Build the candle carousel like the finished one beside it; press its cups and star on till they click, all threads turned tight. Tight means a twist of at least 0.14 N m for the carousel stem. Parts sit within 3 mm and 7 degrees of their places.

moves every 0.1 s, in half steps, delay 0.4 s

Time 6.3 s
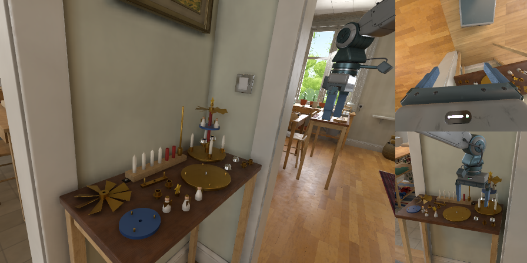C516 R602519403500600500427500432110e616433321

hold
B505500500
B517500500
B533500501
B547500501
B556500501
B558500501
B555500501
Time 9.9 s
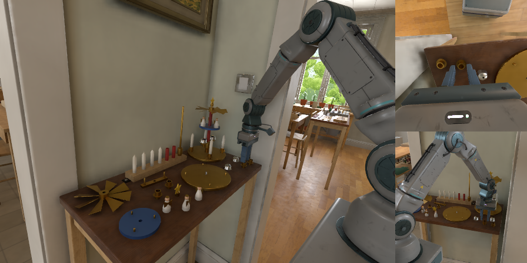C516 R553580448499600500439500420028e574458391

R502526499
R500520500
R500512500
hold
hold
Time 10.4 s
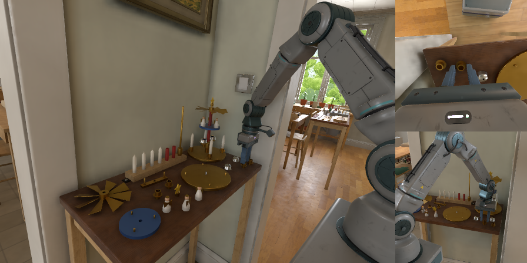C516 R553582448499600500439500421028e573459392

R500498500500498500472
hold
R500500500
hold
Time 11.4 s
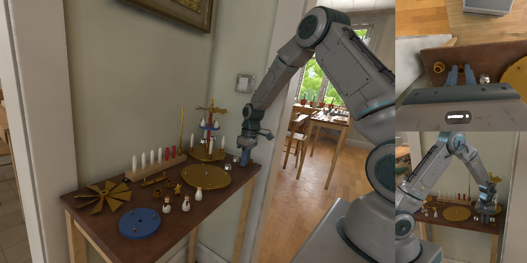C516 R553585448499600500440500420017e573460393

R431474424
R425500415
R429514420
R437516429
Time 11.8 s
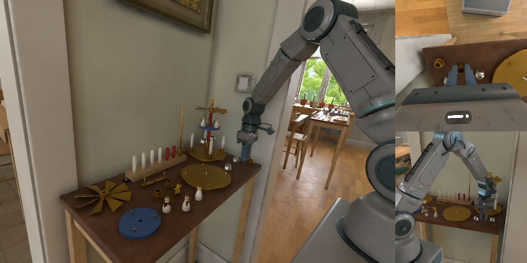C516 R551578445499600500440500420017e573456388

R454510447
R471508464
R485504486
R495502496
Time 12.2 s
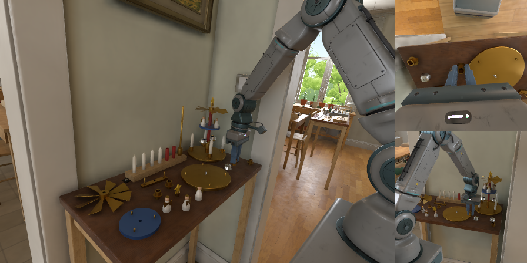C516 R537576429500600500440500420017e566451379

hold
hold
hold
hold
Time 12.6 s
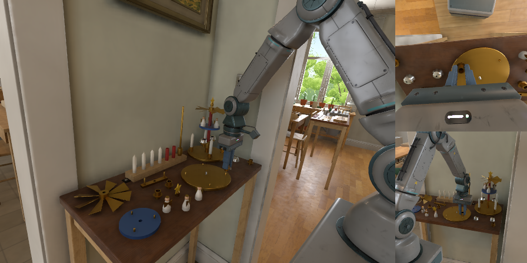C516 R530578421499600500440500420017e562451376

hold
R502508499
R502516499
R500522500
R500518500
R500510500
hold
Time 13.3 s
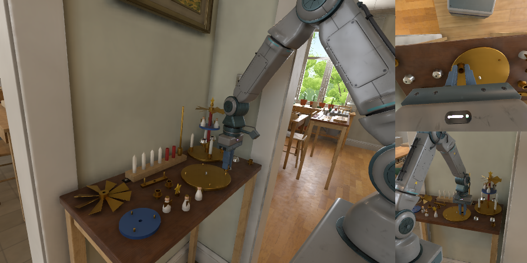C516 R530578421499600500440500420017e562451376

hold
R500512500
R500524500
R500532500
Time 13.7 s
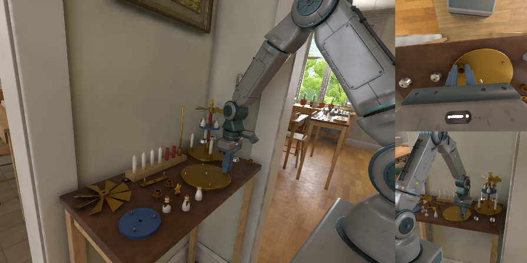C516 R530582421499600500440500420017e561452378

R500538500
R500538500499500498500
hold
R500526500
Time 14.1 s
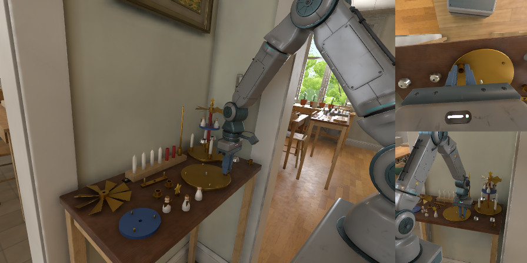C516 R530582421499600500440500420017e560453379

R500512500
R500504500
R500496500
R500494500
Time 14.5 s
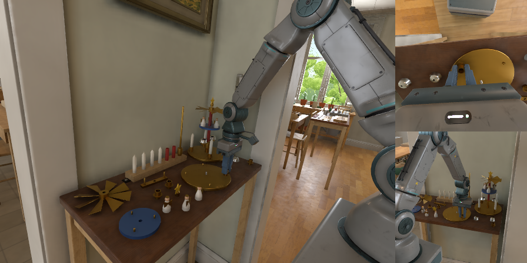C516 R529582421499600501440500420017e560453379

hold
hold
R500496500500500500511
hold
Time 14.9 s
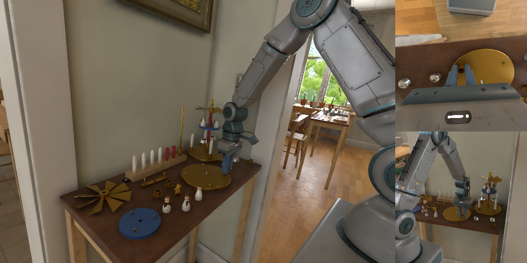C516 R529582421499600500440500420017e560453378

hold
hold
hold
hold
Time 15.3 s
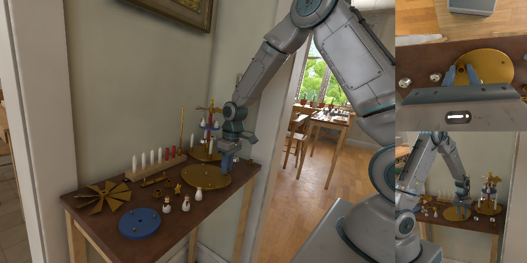C516 R529582421500600500440500420028e560453378

R502474499
R498444497
R482414491
R459410479
R428446465
R401494451
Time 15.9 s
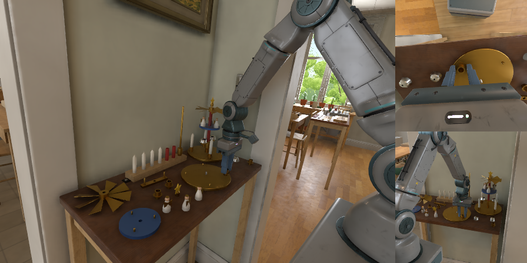C516 R530580421500600500440500420028e561452377

R390532445
R390542445
R392544445
R393544447
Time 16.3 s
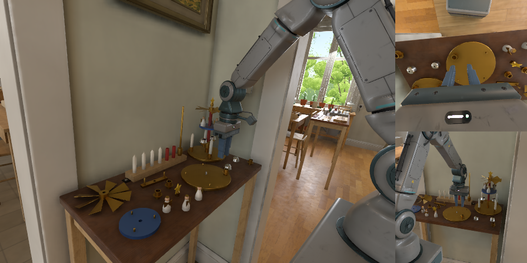C516 R522564417499600501440500420028e563446368

R400540449
R411536454
R433526466
R457518479
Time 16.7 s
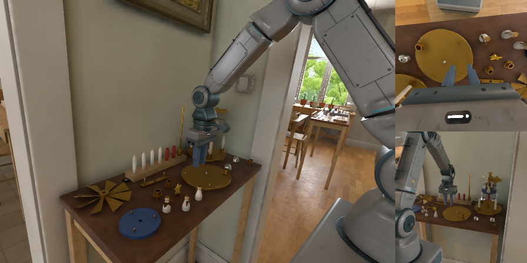C516 R500572406500600500440500420028e549452367

R482508491
R495502496
hold
hold
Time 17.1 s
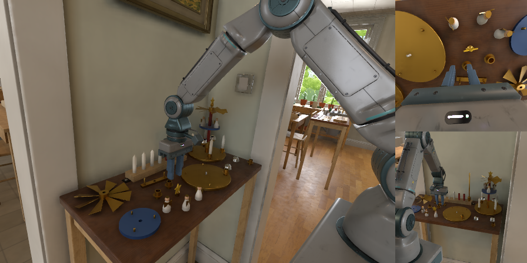C516 R481579396500600500440500420028e537460365

hold
R501512502
R501524502
R500528500
R500520500
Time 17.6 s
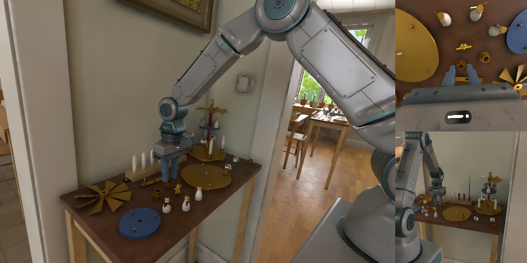C516 R479580395500600500440500420028e535461364

R500512500
hold
R500500500
R500498500500500500472
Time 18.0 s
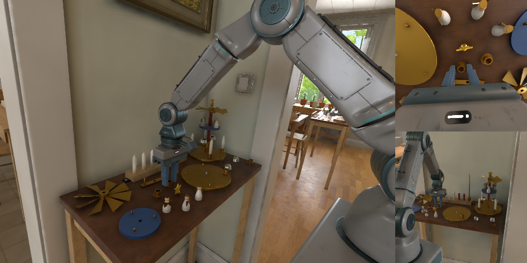C516 R479584395500600500440500420028e534463365

hold
R500500500
hold
hold
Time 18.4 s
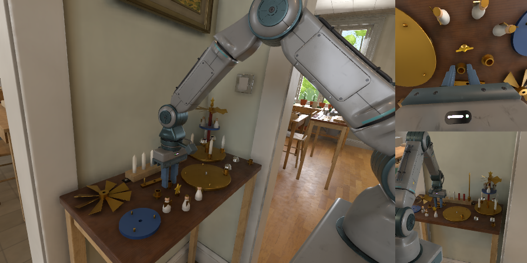C516 R479585395500600500440500420028e533464365

hold
R502476503
R508452512
R524444539
R542456568
R551482582
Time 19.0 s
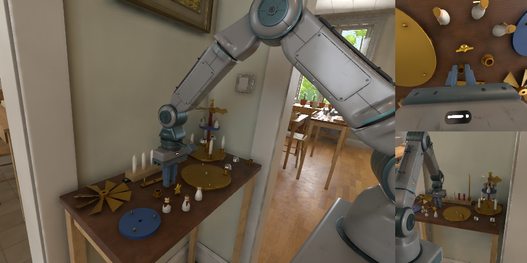C516 R479585395500600500440500420017e533464365

R549504578
R537514557
R523510540
R512504518
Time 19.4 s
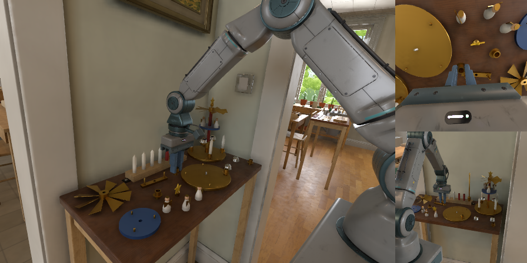C516 R484575405500600500440500420017e539459367

hold
hold
hold
hold
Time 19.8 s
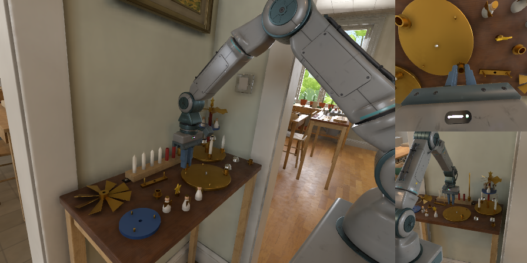C516 R491577415500600500440500420017e543460374

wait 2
R498510501
R498518501
R498522501
R500518500
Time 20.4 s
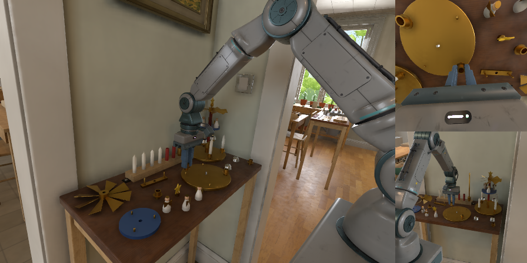C516 R492577416500600500440500420017e543461374

hold
R500504500
hold
hold
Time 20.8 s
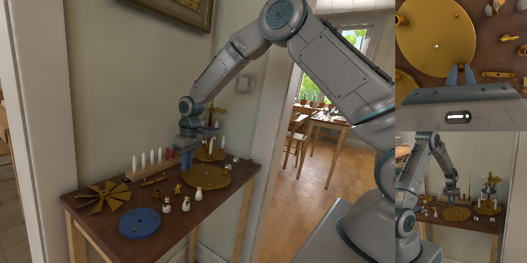C516 R491581416500600500440500420017e542462375

R500512500
R500524500
R500532500
R500538500
R500540500
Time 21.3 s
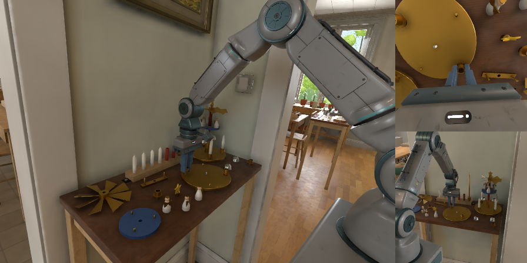C516 R491582416500600500440500420017e541463375

R500538500
R500526500
R500514500
R500504500
